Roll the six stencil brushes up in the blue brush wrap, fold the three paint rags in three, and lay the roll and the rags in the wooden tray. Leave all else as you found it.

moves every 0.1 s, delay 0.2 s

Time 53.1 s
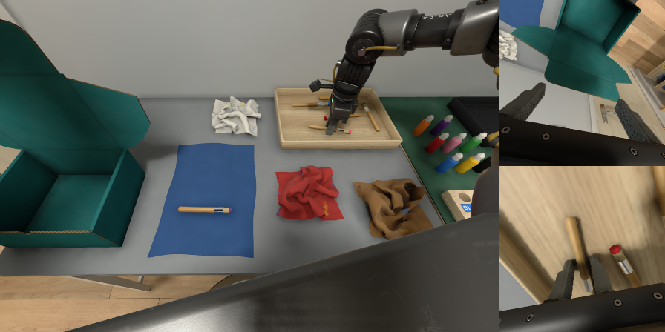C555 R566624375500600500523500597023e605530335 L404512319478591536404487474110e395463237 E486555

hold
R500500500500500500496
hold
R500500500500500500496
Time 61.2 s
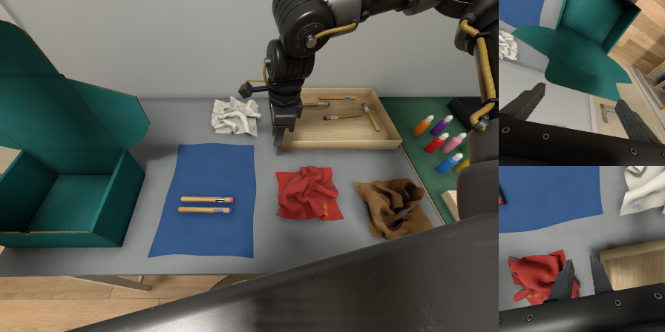C555 R522604349500600500497500600026e581514339 L404512319478591536404487474110e395463237 E486555

R543501529500498500500e530502491
R543500529
R542500529501498499500
R542500530
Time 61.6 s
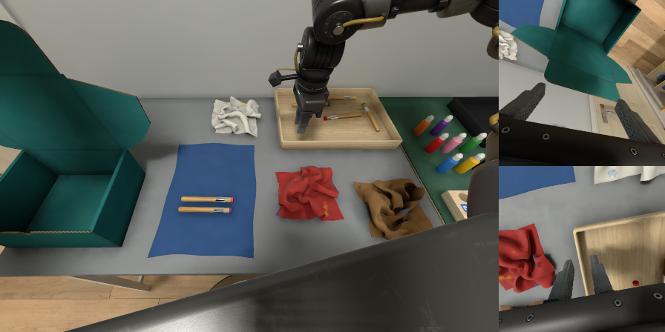C555 R539604361500600499494501600026e593515335 L404512319478591536404487475110e395463237 E486555

R542501530500498500500
R542500530500498500500
R542501529500498500500e510501496
R542500528501498499500
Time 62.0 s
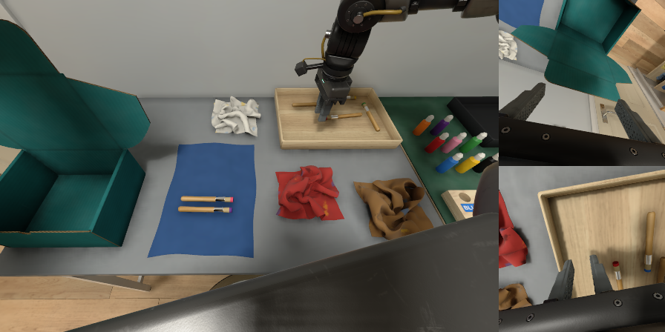C555 R557604373500600499491501600026e601517333 L404512319478591536404487474110e396463237 E486555

R539500527501498499500
R536501525
R531504522500499500500
R526508518500499500500
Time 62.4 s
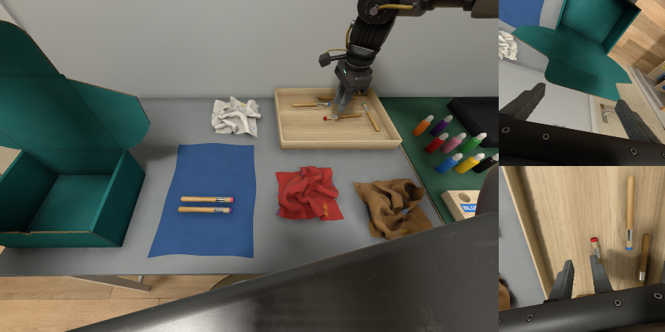C555 R573605384500600500488500599026e602518333 L404513319478591536404487474110e395463237 E486555

R516513512
R508518505
R502518501
R500514500
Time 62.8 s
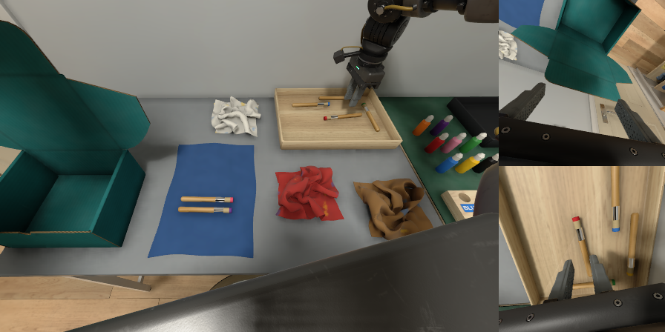C555 R582609390500600499487500599026e602522334 L404512319478591536404487474110e395463237 E486555

R500508500
hold
hold
hold
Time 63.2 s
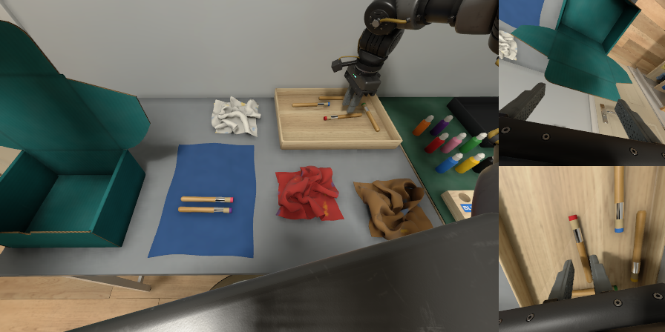C555 R582614390500600500487500599026e602525335 L404512319478591536404487474110e395463237 E486555

R500506500
R500513500
R500517500
R500517500
R500515500e502514502
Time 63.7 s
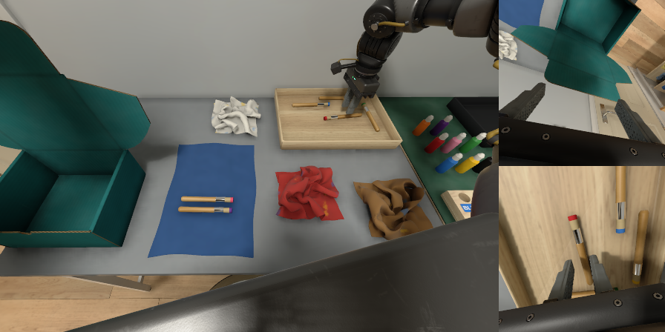C555 R582617390500600500487500599026e602527336 L404512319478591536404487474110e395463237 E486555

R500512500e503513501
R500509500e502510501
R499507500
R499504499500499500500
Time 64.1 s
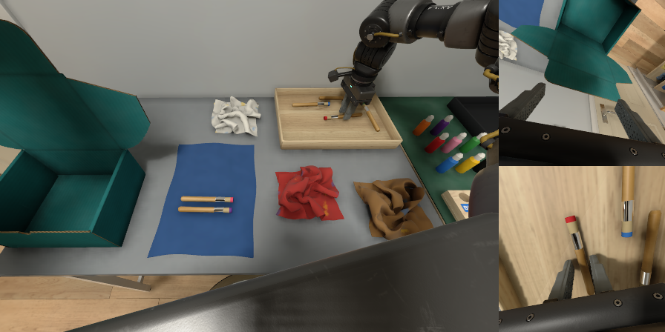C555 R583622390500600500488500599026e603532336 L404512319478591536404487474110e395462237 E486555

R499501500
hold
hold
hold
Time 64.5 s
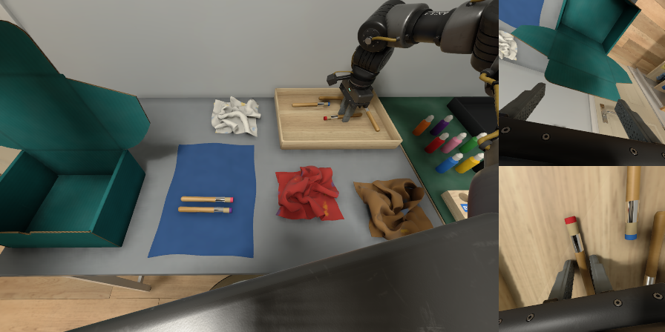C555 R582624390500600500487500599026e603532336 L404512319478591536404487474110e395463237 E486555

R500500500500500500496
hold
R500500500500500500496
R500500500500500500496
R500500500500500500496
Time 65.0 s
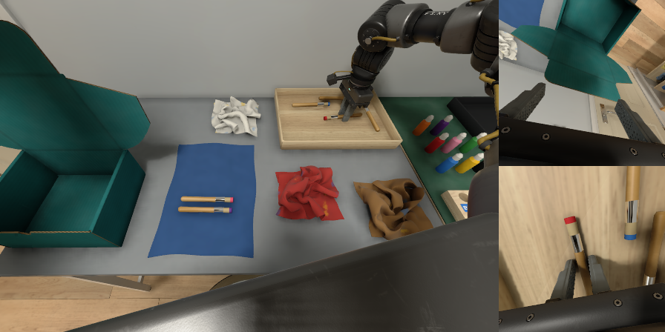C555 R582624390500600500487500599019e603533336 L404512319478591536404487474110e395463237 E486555

R500500500500500500496
R500500500500500500496
hold
hold
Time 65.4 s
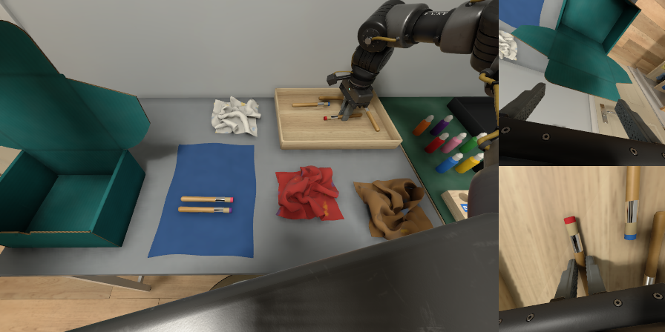C555 R582624390500600500487500599014e603533336 L404512319478591536404487474110e395463237 E486555

R500499500500500500496
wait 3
R500492499
R500482498
R500471497
R499465495
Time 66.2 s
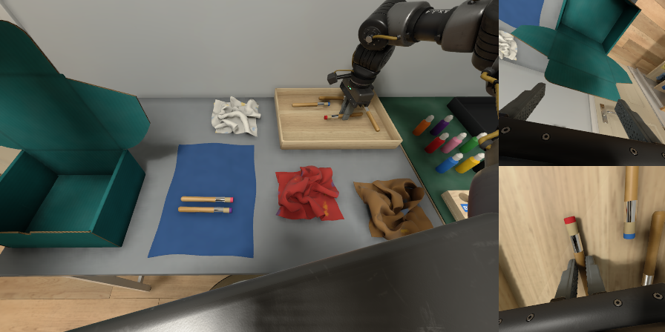C555 R582621390500600500487500599014e603531336 L404512319478591536404487474110e395463237 E486555

R494461492
R487462488500501500500
R474475481e500481494
R463489476500502500500e495483497
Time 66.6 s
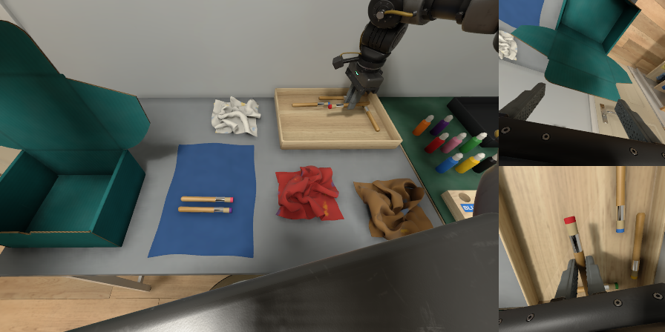C555 R580606387500600500487500599014e605523333 L404512319478591536404487474110e395463237 E486555

R456498473499502500500e492488500
R455500473499502500500e490494503
R455501472499502500500e487496505
R456501472
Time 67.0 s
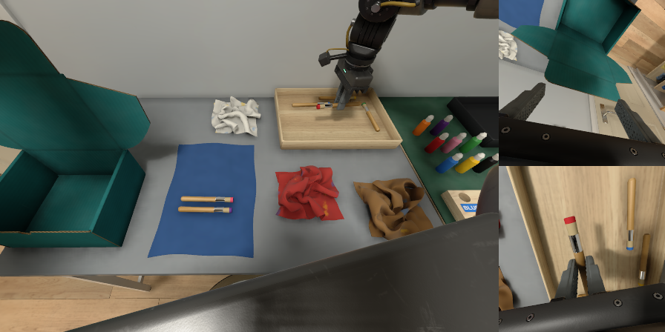C555 R564603377500600500490500599014e602518333 L404512319478591536404487474110e395463237 E486555

R456499473500502501500
R457500473
R456500473500502501500e475491506
R456500473500502500500e469485505
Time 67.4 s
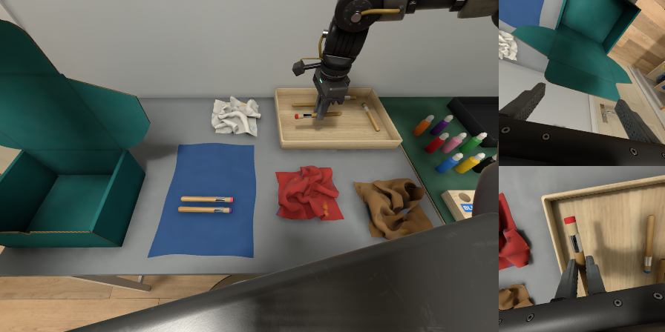C555 R546603366500600500492500600014e596517335 L404512319478591536404487474110e395463237 E486555

R456499473500502500500e467487506
R456499473e468494507
R456500473499502501500e466497507
R456501472499502500500
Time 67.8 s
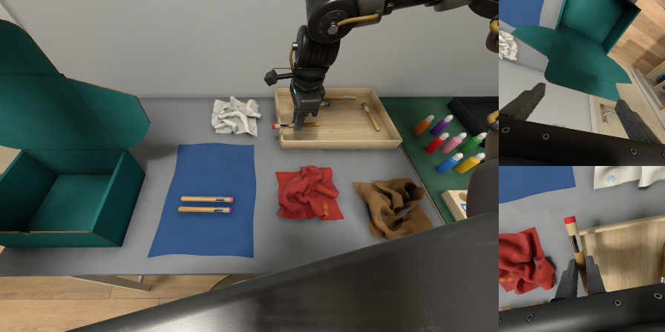C555 R529603356500600501495499600014e583512338 L404512319478591536404487474110e396463237 E486555

R457500473500502500500
R456500473500502500500
R456499473
R456500472500501501500
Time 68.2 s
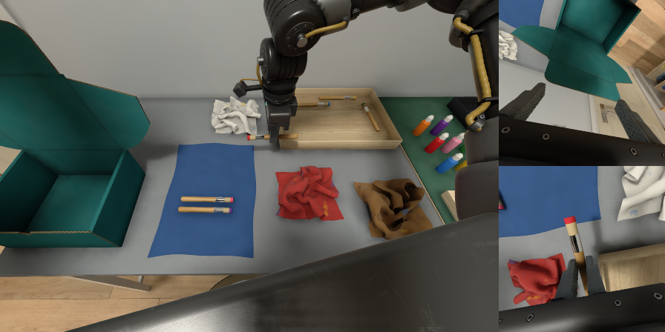C555 R511603345501600500498500600014e567511340 L404512319478591536404487474110e395463237 E486555

R456500473500502501500e457498497
R457500473e455497494
R457499473500502500500
R458500474500502500500
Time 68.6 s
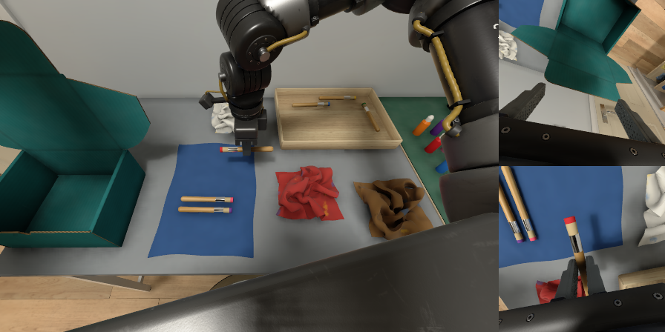C555 R493603334500600500500500600014e550511339 L404512319478591536404487474110e395463237 E486555

R461503475
R466507477500501501500
R473514479
R480521482
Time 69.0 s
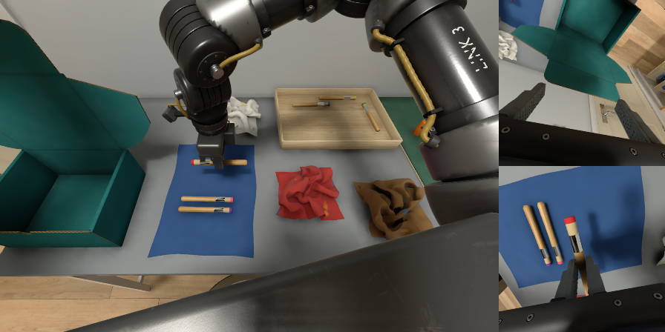C555 R478605324500600500502500600014e533512336 L404512319478591536404487474110e396463237 E486555

R488525488
R494527494e486517500
R498525498
R500522499
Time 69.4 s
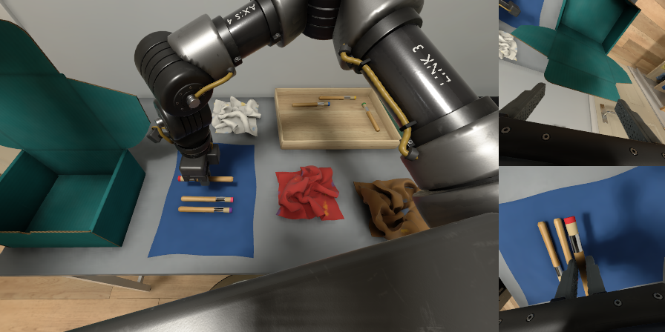C555 R472614319500600500502500600014e525519336 L404512319478591536404487474110e396463237 E486555

R501519500
R501516500
R500513500
R500509500
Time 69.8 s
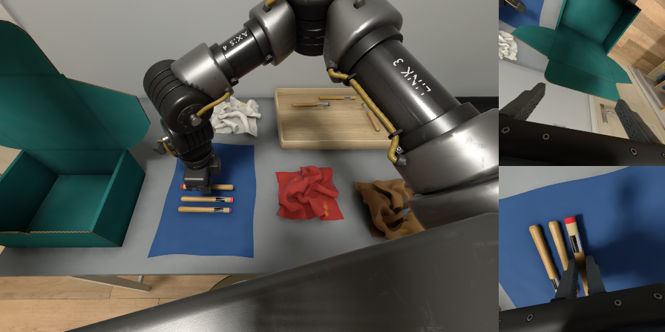C555 R471622319500600500502500600014e523525337 L404512319478591536404487474110e395463237 E486555

hold
R500501500
R500500500
hold
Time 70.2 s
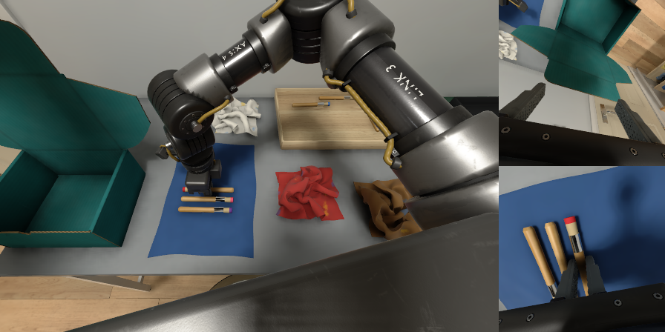C555 R471625319500600500502500600014e523527337 L404512319478591536404487474110e395463237 E486555

hold
R500500500500500500510
R500500500500500500506
hold
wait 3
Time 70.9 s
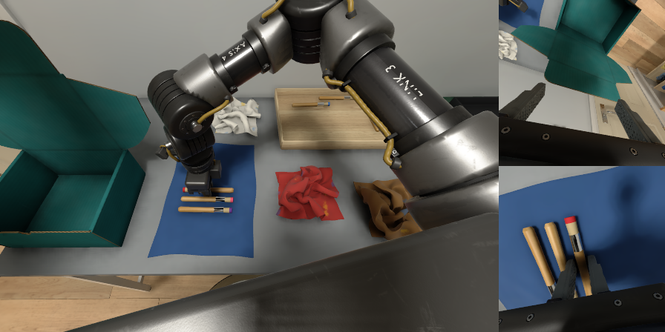C555 R471625319500600500502500600020e523527337 L404512319478591536404487474110e395463237 E486555

R500491500
R500482500
R500471500
R502466501
R509465507
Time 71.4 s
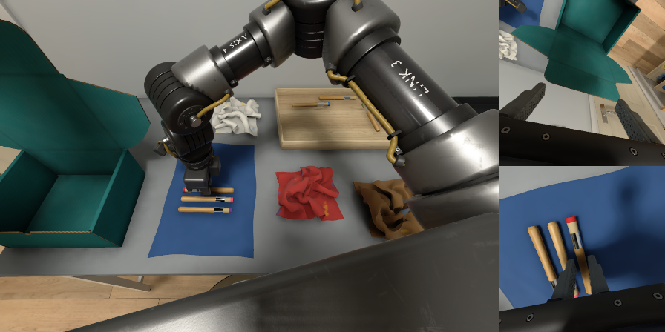C555 R471618319500600500502500600020e524523336 L404512319478591536404487474110e396463237 E486555

R516468513e523474500
R514480511
R506491505
hold
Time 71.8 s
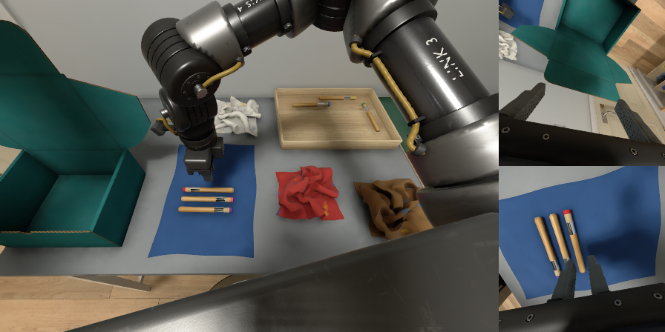C555 R476606322499600501502500600020e531514336 L404513319478591536404487474110e395463237 E486555

R499500500
hold
R509498507500500500506
R523494520
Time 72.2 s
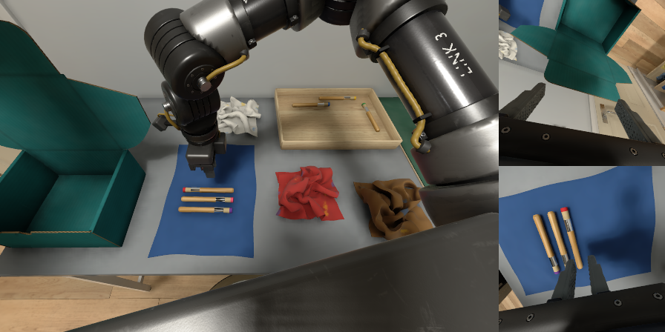C555 R476606322500600500502500600020e531513336 L404513319478591536404487474110e396463237 E486555

R535493529500503500500
R541495529500507500500
R544497526500511500500e543497506
R545498524500514500500
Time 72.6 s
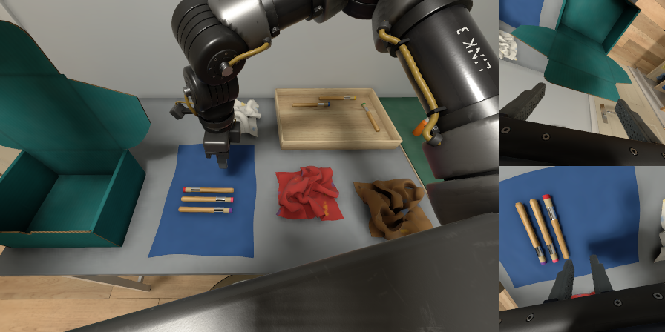C555 R488604332500600500507500600026e544512339 L404513319478591536404487474110e395463237 E486555

R545500522500515500500
R545500523500516500500
R545501523500516499500
R546501523500517499500
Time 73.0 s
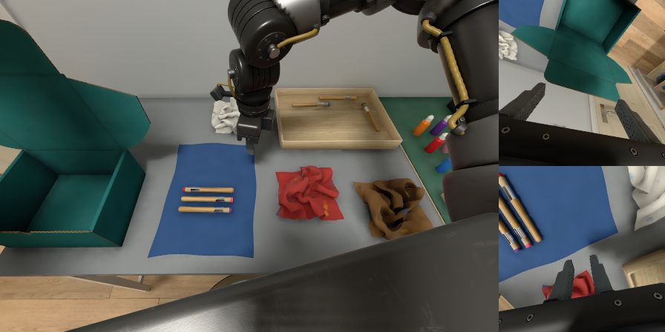C555 R506604341499600500526500596026e564513341 L404512319478591536404487474110e395463237 E486555

R545500522500517500500e542502495
R545500522500517500500e541501493
R545500523500516500500
R546501523500516499500
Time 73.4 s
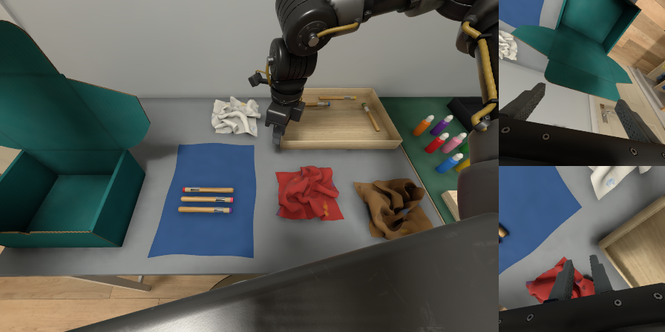C555 R524604350500600500548500588026e581514339 L404512319478591536404487474110e395463237 E486555

R546500523500516499500
R545500522500516500500
R546500522500517500500e531503488
R546500522500517500500
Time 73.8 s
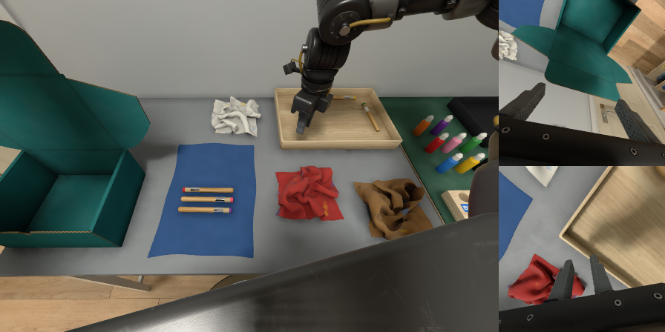C555 R542604359500600500567500575026e596517335 L404512319478591536404487474110e395463237 E486555

R545500523501516499500
R545501523501516499500
R545501522500516499500
R545501522500517500500
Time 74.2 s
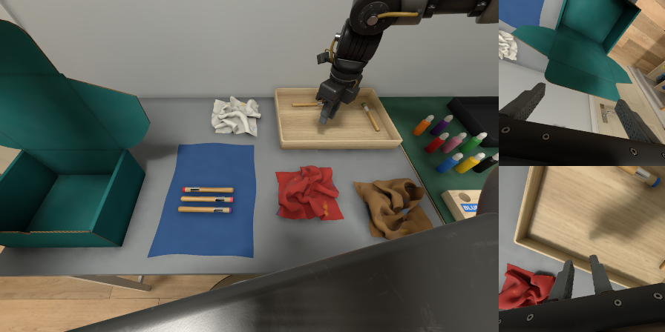C555 R561604368500600500582500557026e606518331 L404512319478591536404487474110e395463237 E486555

R545500522500517500500
R546500523501516500500e510503495
R545500523501516499500e507502496
R545500523501516499500e504502498
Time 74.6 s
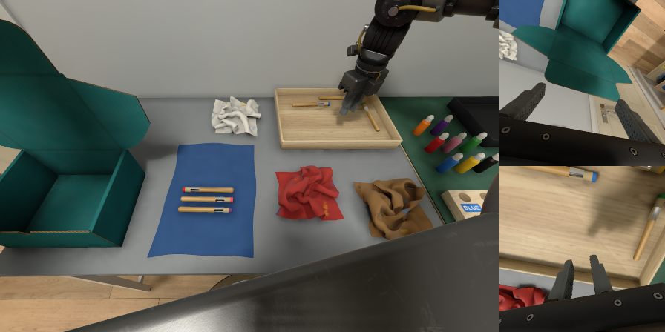C555 R579604377499600499593501537026e612521328 L404512319478591536404487474110e395463237 E486555

R543500521500516500500
R541501520500515500500
R535503518500513499500
R530506515500511499500
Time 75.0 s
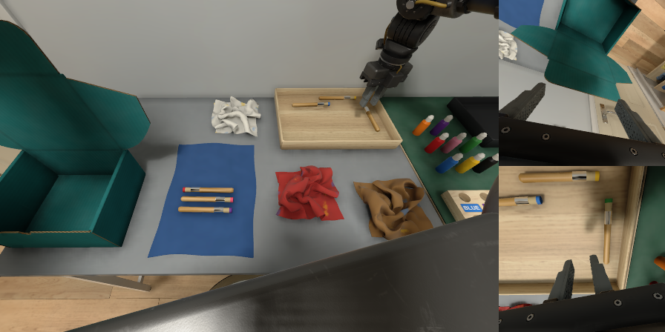C555 R597605385499600500599501516026e613523328 L404512319478591536404487474110e395463237 E486555

R522510511501508499500
R512516506
R505518502500502500500
R501516501500501500500
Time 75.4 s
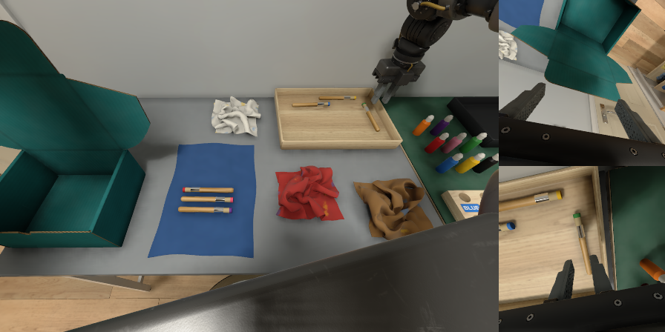C555 R606609390500600500600500504026e611527330 L404512319478591536404487474110e395463237 E486555

R499511500
R499505500
hold
hold
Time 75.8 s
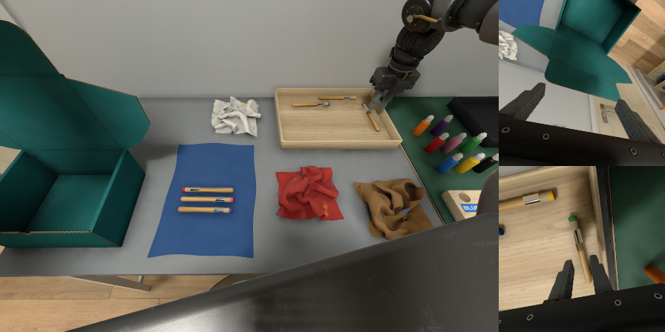C555 R606613390500600500600500503026e611530331 L404512319478591536404487474110e395463237 E486555

hold
R500506500
R500513500
R500517500
R500516500
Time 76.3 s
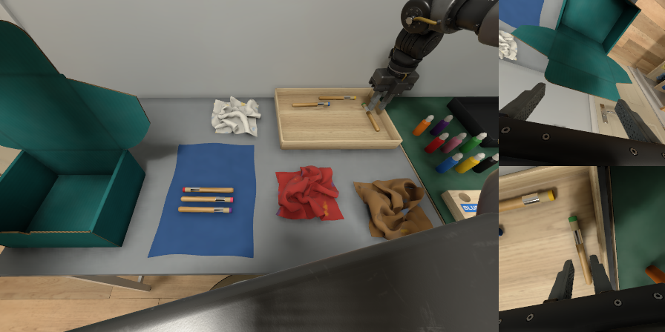C555 R606616390500600500600500503026e611531331 L404512319478591536404487474110e395463237 E486555

R500515500
R500512499
R500510500
R500507500
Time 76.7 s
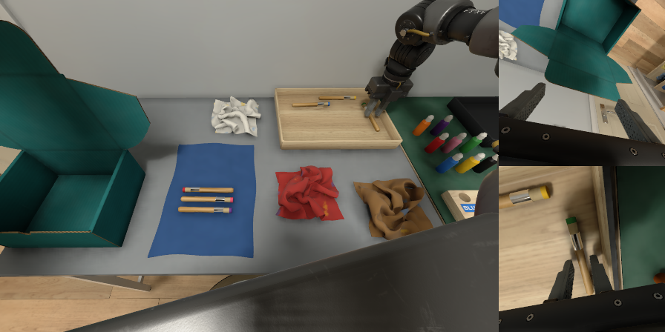C555 R606622390500600500600500503026e611535332 L404512319478591536404487474110e395463237 E486555

R500504500
hold
hold
hold
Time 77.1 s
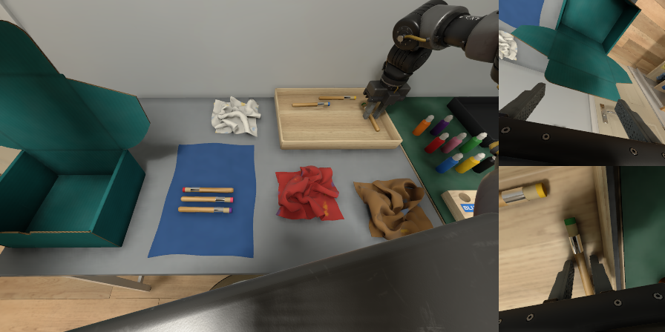C555 R606624390500600500600500503026e612536332 L404512319478591536404487474110e395463237 E486555

R500500500500500500496
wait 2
R500500500500500500496
hold
R500499500500500500496
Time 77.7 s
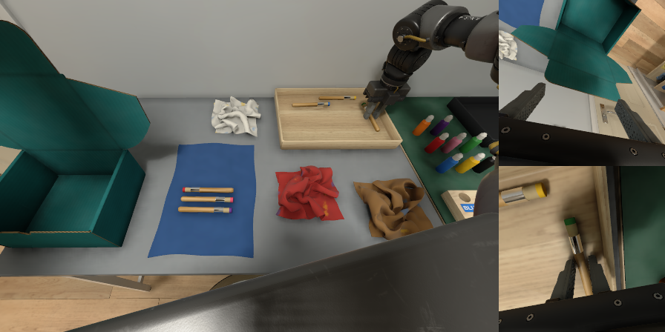C555 R606624390500600500600500503018e611536332 L404512319478591536404487474110e395463237 E486555

hold
R500500500500500500496
hold
hold
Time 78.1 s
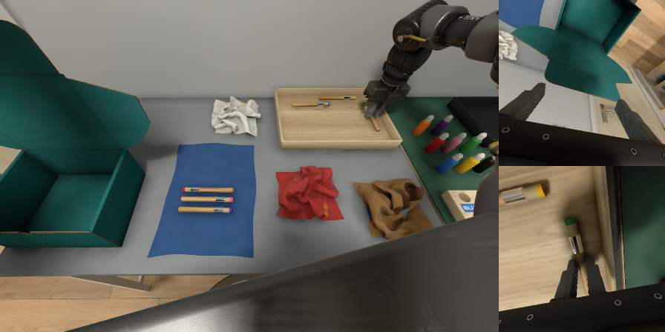C555 R606624390500600500600500503014e611536332 L404512319478591536404487474110e395463237 E486555

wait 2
R500491499e501492498
R500481498e502485496
R500470497
R499464495
R493461492500497500500
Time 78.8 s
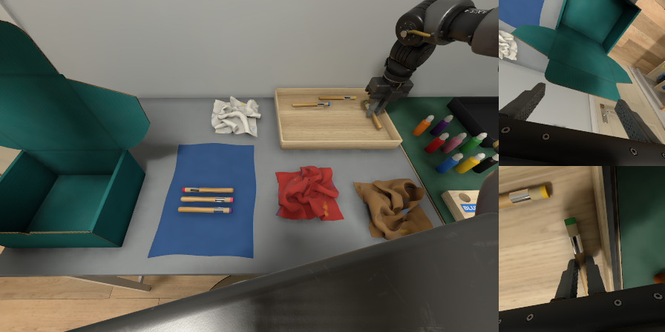C555 R606618390500600500600500503014e612531331 L404513319478591536404487474110e395463237 E486555

R485463488500495500500
R472475481500491500500
R461489476499487500500
R457498474499485500500e503493495
